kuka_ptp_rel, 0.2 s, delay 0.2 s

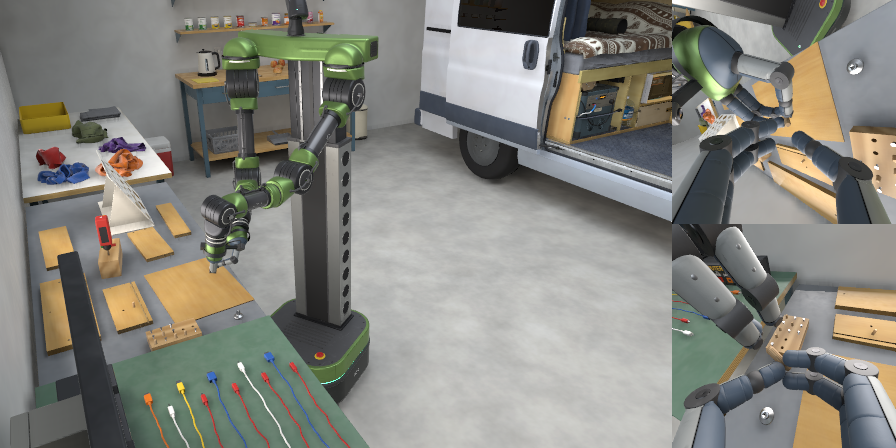R joints -32 8 93 8 -34 105, 652 54 188, 84 -11 -53, -15 -99 -3, 0, tips 0 -8 129, 12 8 131, -12 5 129. L joints -5 49 49 10 -94 -136, 676 74 231, -47 -53 -71, 64 35 -68, 16, tips 0 17 145, 12 -16 146, -12 -16 147. Torso joints 661. Base. Camera 1778 1104 1045, -79 -43 -43, -47 88 -1

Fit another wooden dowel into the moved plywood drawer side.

L: PTP_REL {A1 -0.29, A2 2.64, A3 -7.66, A4 1.17, A5 2.34, A6 -1.78}
L: GRIP(15.7)
